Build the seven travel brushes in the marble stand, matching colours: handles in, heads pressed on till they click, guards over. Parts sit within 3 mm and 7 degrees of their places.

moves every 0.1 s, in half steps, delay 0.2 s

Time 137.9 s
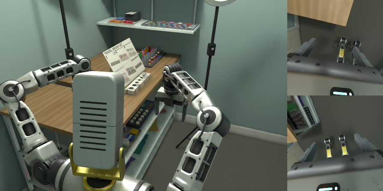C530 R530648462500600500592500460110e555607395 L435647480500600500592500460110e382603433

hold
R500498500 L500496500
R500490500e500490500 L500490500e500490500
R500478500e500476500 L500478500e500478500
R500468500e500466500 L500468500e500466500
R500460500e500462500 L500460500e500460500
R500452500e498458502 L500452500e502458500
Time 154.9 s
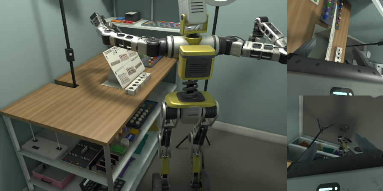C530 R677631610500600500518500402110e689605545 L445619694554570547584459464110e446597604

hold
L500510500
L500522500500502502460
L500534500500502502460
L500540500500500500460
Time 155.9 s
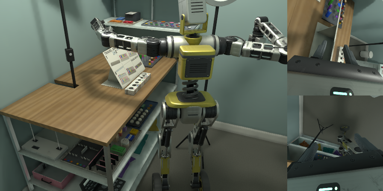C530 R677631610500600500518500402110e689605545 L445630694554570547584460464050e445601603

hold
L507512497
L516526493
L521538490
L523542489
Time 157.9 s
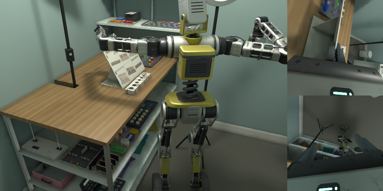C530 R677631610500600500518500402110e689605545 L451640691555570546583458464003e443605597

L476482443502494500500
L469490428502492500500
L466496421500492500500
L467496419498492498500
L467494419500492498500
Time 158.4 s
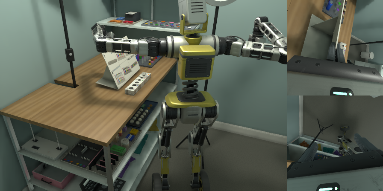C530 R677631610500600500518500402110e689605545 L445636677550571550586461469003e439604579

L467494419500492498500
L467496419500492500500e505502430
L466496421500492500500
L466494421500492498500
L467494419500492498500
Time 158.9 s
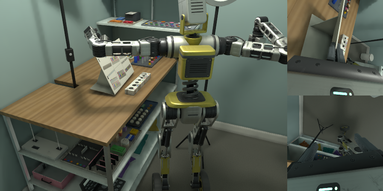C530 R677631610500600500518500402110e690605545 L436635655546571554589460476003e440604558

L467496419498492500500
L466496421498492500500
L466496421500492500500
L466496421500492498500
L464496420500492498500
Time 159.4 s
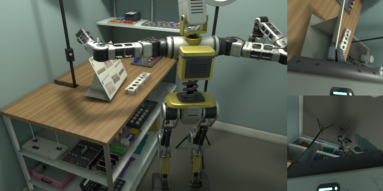C530 R677631610500600500518500402110e690605545 L427634633542571557590460483003e446602541

L462496422500490500500
L459496425500484500500
L456498431500478500500
L453500436500474500500
L450498440500470500500
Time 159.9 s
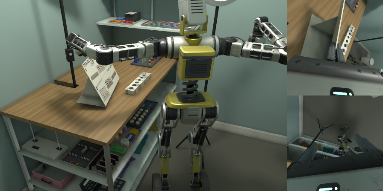C530 R677631610500600500518500402110e690605545 L416633611535570562591460493003e452602530

L448498439500470498500
L448498437500470498500
L450498438500470500500
L450498440502470500500
L452498440502470500500
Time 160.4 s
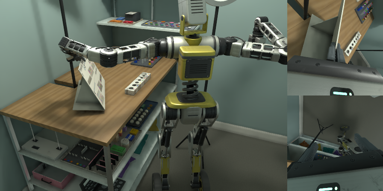C530 R677631610500600500518500402110e690605545 L402633594517570569589460519003e458602523

L452500440500470500500
L452500440500470498500e504518493
L455500443500472498500e503518495
L468506458500480500500
L481512473500488500500
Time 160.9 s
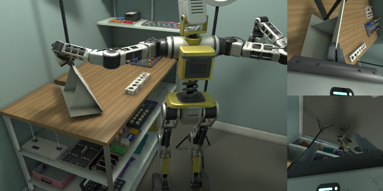C530 R677631610500600500518500402110e690605545 L389634577497570571580459544003e460604520

L490520490502494500500
L497526497
L500528500
L502524500
L500516500
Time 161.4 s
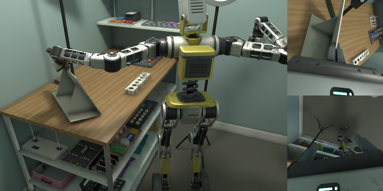C530 R677631610500600500518500402110e689605545 L385639572490570571576460550003e461607520

hold
hold
hold
L502512502495500503540
L502512502496500501540
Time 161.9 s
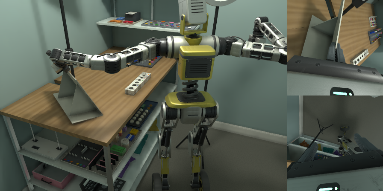C530 R677631610500600500518500402110e689605545 L385640572491569572576458550003e461608520

L500506502500500502530
hold
hold
hold
L498498500
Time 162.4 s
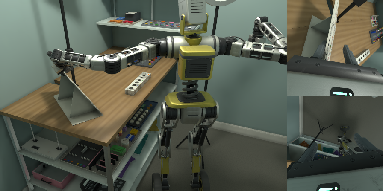C530 R677631610500600500518500402110e689605545 L385642572490570571576459550050e461609520

L497490497
L491478494
L482462488
L477450485
L480444487
L486442491
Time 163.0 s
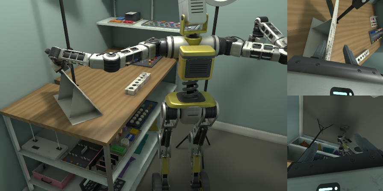C530 R677631610500600500518500402110e689605545 L382635570490570571576459550050e458605523

L491454496
L496470499
L500486500
hold
hold
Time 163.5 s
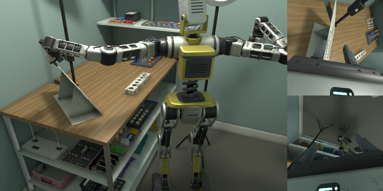C530 R677631610500600500518500402110e689605545 L379623568490570571576459550050e455599526

hold
B496500500
B483500500
B467500500
B456500499
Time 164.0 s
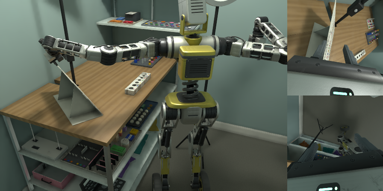C530 R677631608500600500518500402110e690605542 L380623566490570571576459551050e456599523

B453500499
B459500499
B472500500
B488500500
hold
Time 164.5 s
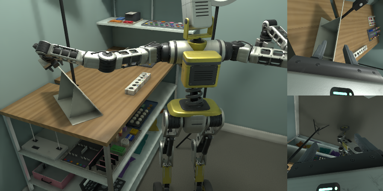C530 R679631584500600500517500402110e691605520 L381623543490570571576459550050e457599501

hold
L500500502
hold
hold
hold
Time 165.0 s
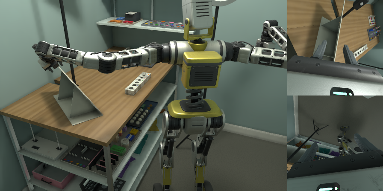C530 R679631585500600500517500402110e691605520 L381623544490570571576459550050e457599501

R486500507500504500500e501484506
R468500515500508500500e505468513
R444500529500512500500e512452529
R425500541500516500500e522450558
R411500548500518500500e535472592
R407500551502520500500
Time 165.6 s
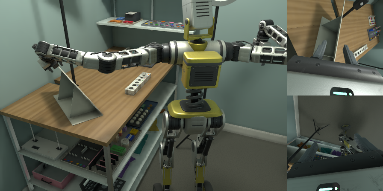C530 R670631589500600500510500400110e694596527 L381623544490570571576459550050e457599501

R407500549502520502500
R409500547500520502500
R408500547500520502500
R408500547502522500500e468548679
R404500544502522500500e448520659
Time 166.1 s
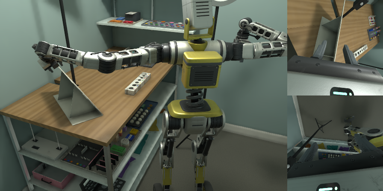C530 R644631602500600500492500400110e699603569 L381623544490570571576459550050e457599501

R401498541500520500500e437492634 Le502502500
R400498537500522502500e432472610
R398498535502524502500e430454591
R397500530502524502500e428442576
R395500528500524502500e422440567
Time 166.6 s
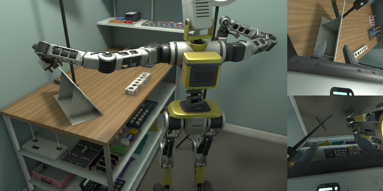C530 R617631614500600500471500404110e682600605 L381623544490570571576459550050e457599501

R396500526500524500500
R396500526502524502500
R396500526502524502500
R395500528500524502500
R395498530500524502500
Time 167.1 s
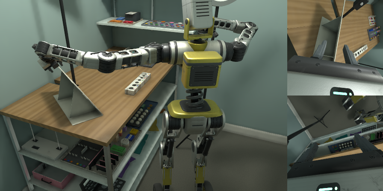C530 R589631621500600500450500413110e656590622 L381623544490570571576459550050e457599501

R396498532502524502500
R398500537502526502500
R399500539502526502500
R401500541499526504500
R402500544499528504500
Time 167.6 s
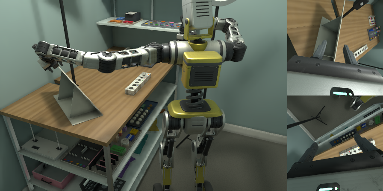C530 R560631629501600500431501428110e628587628 L381623544490570571576459550050e457599501

R406500545502526502500
R411498542502524502500
R431498532502520502500
R454500523502512502500
R476500515500506502500
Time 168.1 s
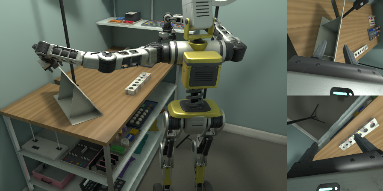C530 R535631640501600500416501446110e603586624 L381623544490570571576459550050e457599501

R492500507500502502500
hold
hold
hold
hold
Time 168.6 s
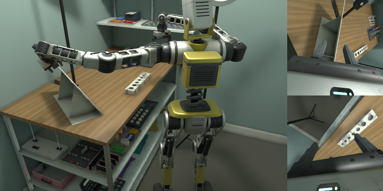C530 R530631642500600500413500450110e599586623 L381623544490570571576459550050e457599501

hold
R500500502
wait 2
B501500500
B508500500
B522500500
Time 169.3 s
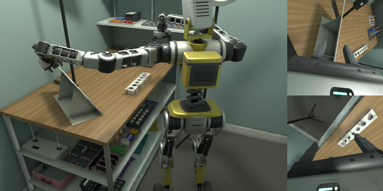C530 R530631642500600500413500450110e599586623 L381623544491570571576459550050e457599501

B537500500
B546500500
B546500500
B537500500
B522500500
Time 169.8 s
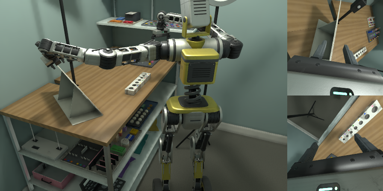C530 R529631659500600500413500450110e598586642 L380623561491570571576459550050e456599521

B506500501
B498500505
B498500512
B500500519
B500500526
